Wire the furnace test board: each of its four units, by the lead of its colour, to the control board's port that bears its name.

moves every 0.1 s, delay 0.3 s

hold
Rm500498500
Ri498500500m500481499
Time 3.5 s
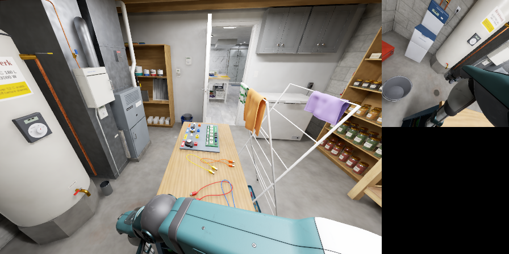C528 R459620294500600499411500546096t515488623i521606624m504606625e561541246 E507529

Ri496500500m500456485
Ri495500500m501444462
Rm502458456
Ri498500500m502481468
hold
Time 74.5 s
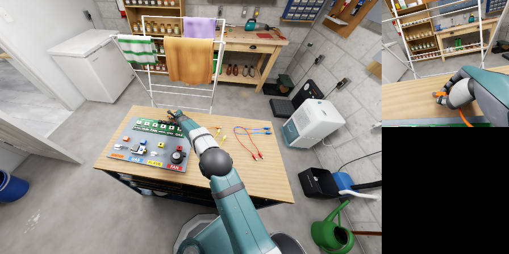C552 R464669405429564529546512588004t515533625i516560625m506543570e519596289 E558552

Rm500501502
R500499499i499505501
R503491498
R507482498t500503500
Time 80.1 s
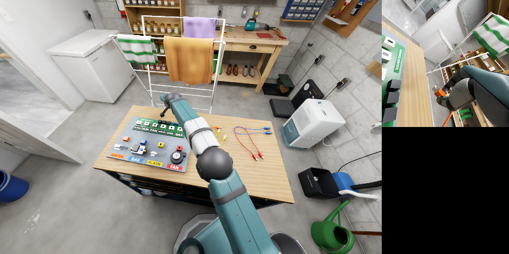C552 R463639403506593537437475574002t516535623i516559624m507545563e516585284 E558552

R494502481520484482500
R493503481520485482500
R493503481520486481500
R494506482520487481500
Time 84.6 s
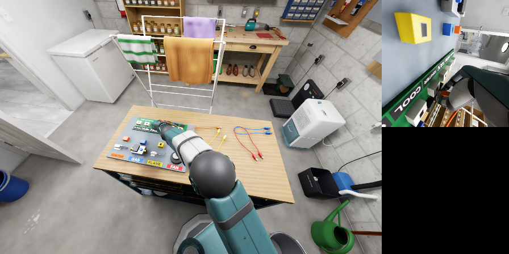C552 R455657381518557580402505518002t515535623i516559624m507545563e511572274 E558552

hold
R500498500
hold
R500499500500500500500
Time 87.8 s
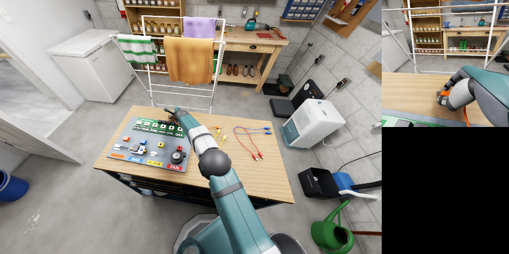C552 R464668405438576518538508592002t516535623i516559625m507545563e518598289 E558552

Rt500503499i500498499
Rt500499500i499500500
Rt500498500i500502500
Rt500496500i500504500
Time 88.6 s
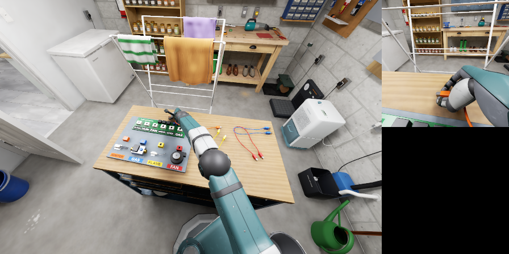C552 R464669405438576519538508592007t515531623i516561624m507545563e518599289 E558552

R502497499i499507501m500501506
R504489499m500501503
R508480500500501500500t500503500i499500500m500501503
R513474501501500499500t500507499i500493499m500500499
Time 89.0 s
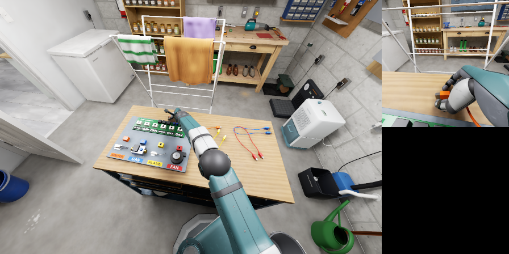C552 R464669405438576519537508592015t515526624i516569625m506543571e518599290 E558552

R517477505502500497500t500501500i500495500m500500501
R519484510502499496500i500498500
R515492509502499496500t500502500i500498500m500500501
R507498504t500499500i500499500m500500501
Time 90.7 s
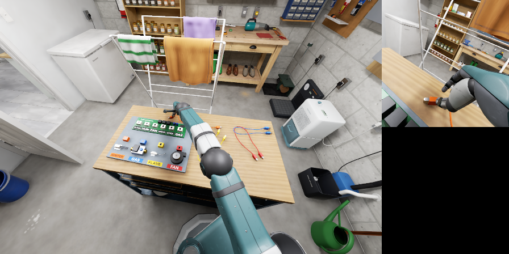C552 R468662406471595512494485599010t515529624i515565626m507543574e519600290 E558552

R499510500t500505500i500494500
R500504500
Rt500505500i501493500
Rt500505500i501493500
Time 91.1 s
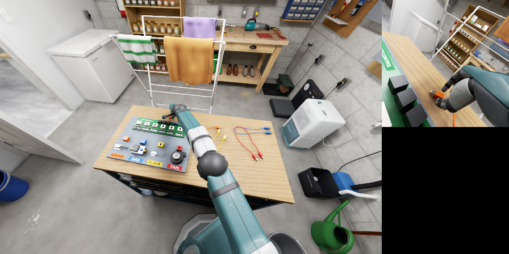C552 R466667405482597513480483596010t515529624i515565626m507543574e517605290 E558552

Rt500501499i500497499
Rt500504498i501494497m500500499
Rt501508497i502491496m500500497
Ri501493498
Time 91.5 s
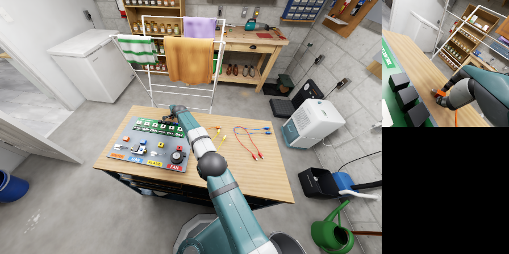C552 R466668405481597513480483597003t515534625i516559627m507543574e517606290 E558552

Rm500500497
Rm500500497
Rm500500497
Rm500500497
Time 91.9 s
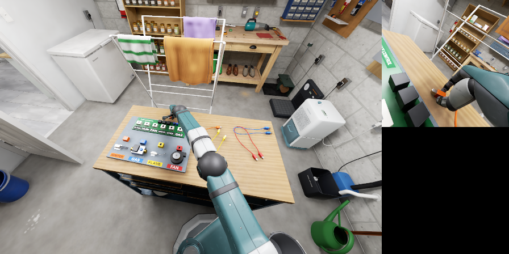C552 R466668405481597513480483597002t515534624i516558625m507543572e517606290 E558552

hold
R500490500m500500497
R500471500501499500500
R499453498502498499500
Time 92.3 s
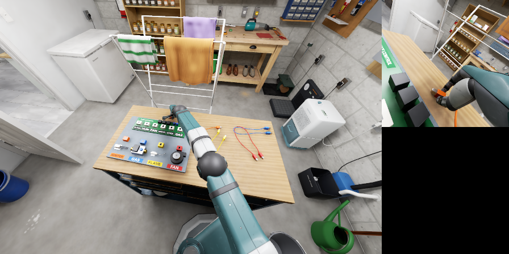C552 R466668405481597513480483597002t516534624i516558626m507544568e517606290 E558552

R498441496503496497500m500500497
R497443494506492494500
R496451491510488490500
R494468487513484486500m500501499
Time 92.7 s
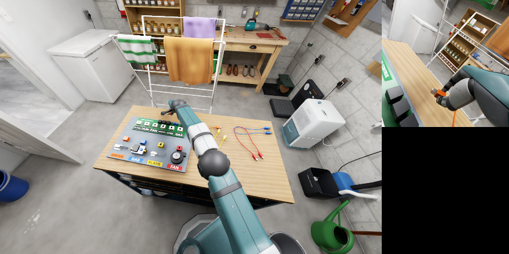C552 R466654405482597515478482596002t516534624i516558626m507544566e518599289 E558552

R492485485516481483500
R491497484517480481500
R491501483518480481500
R491502483518481481500
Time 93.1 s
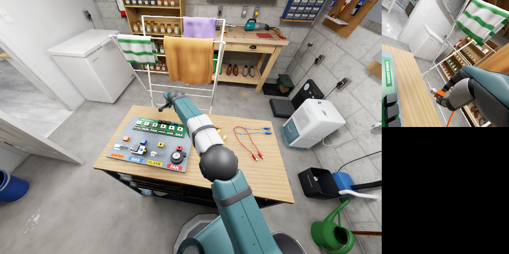C552 R464637401494596528456472586002t516534624i516558626m507544563e518583284 E558552

R491502483518482480500
R492502484519483480500
R493502484520483480500
R492503483520484479500
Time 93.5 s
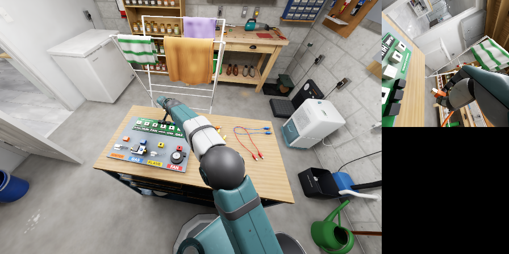C552 R461637395509582556424470557002t516534624i516558626m507545563e517571276 E558552

R492503483520485479500
R493510484520486479500
R494522485519488480500
R495533488516490483500
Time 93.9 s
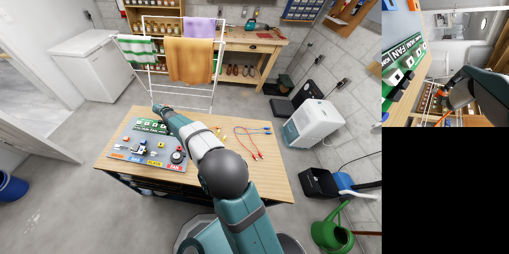C552 R458637389515558580406483530002t516534624i516558626m507545563e516566272 E558552

R496539492511493487500
R498537495507496492500
R499529497503498496500
R499518497500499499500
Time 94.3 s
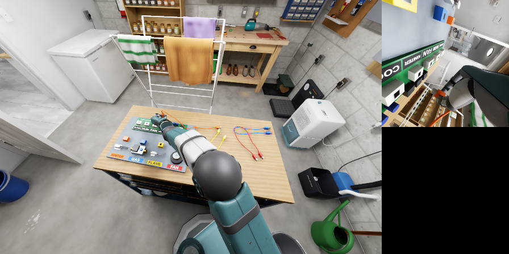C552 R456646384514536592401500515002t516534624i516558626m507545563e513568272 E558552

R499507494496500500500
R499502493491501501500
R499499495485503502500
R499498497482505503500
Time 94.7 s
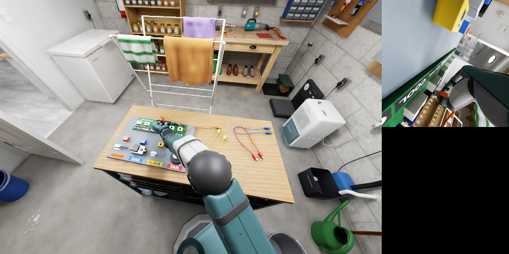C552 R455656382513533594401505512002t513534624i516558626m507545563e510574275 E558552

R499496498483505503500
R499497499488504502500
R499498499494502501500
R500498500
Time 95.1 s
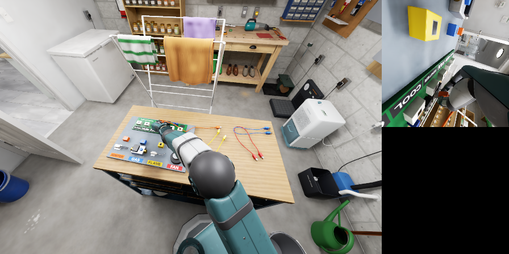C552 R455656380517553583402505517002t514534624i516558626m507545563e511571273 E558552

R500495502t503507498i501493497
R501490503
R501487502
R500488501
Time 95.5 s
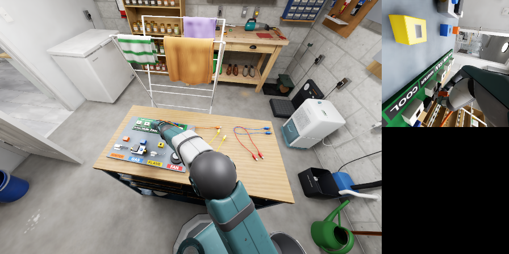C552 R455656380518557580402506518002t515534624i516558626m507545563e511571273 E558552

R500493500
R500498500
hold
hold
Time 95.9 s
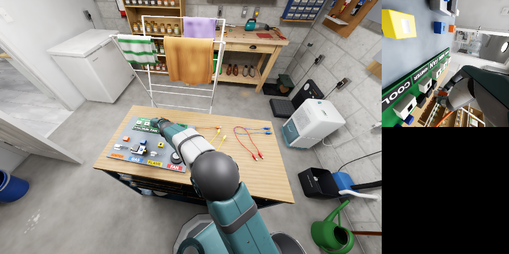C552 R455651381518557580402506518002t517534624i516557625m507545563e512569272 E558552

R500494492500501503500t500511497i502489497
R499491485501501505500t500515495i502486495
R499499487501501504500
R500511494i503485494
R500512499
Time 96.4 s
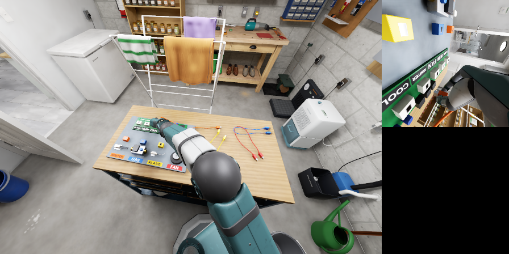C552 R455649378517558580402502519002t517534624i516557625m507545563e513566270 E558552

hold
hold
hold
R500503500500502504500
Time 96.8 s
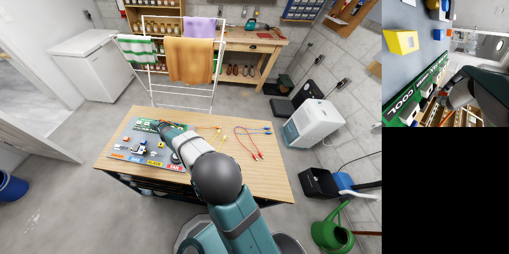C552 R455653377516558580402500519001t516534624i517557625m507545563e512567270 E558552

R500505500501503508500
R501506500501502506500
R501505500
R500504500
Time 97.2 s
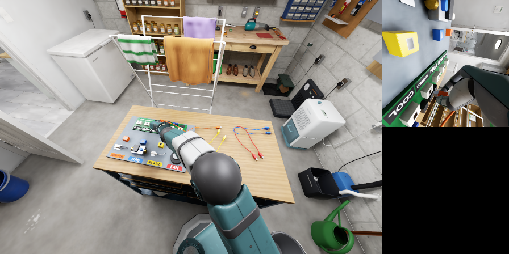C552 R454653377515558580402497521001t516534624i517557625m507545563e512567271 E558552

R500504500
R500505500
R500505500500500500500
hold
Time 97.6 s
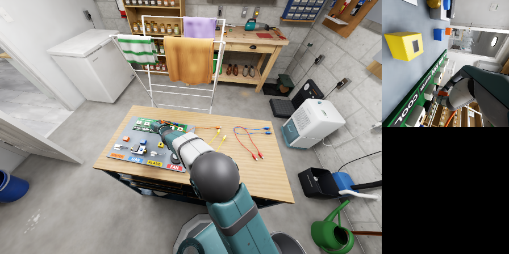C552 R454656377514558580403493522001t516534624i517557625m507545563e512569272 E558552

hold
Rt503515495i501486495
hold
R501503500501500501500t504518494i502483493
